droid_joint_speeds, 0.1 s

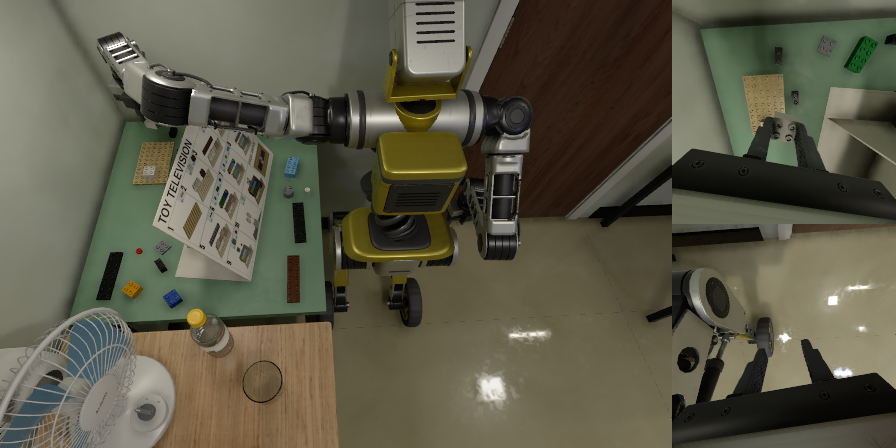R joints -50 0 12 118 10 -69 -21, 90 -281 521, 0 0 -100, 18 -98 0, 48. L joints 33 122 -57 84 -60 76 -48, 208 649 918, 1 -1 -100, -27 -96 0, 30. Torso joints 306. Base. Camera -581 232 1677, 51 -6 -86, -6 -100 4

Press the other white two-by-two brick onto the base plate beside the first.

[0.00, 0.00, 0.00, 0.00, 0.00, 0.00, 0.00, 0.57, 0.06, -0.25, -0.59, -0.43, 0.14, -0.36, 0.19, 1.00, 0.000, 0.000, 0.000, 0.00]
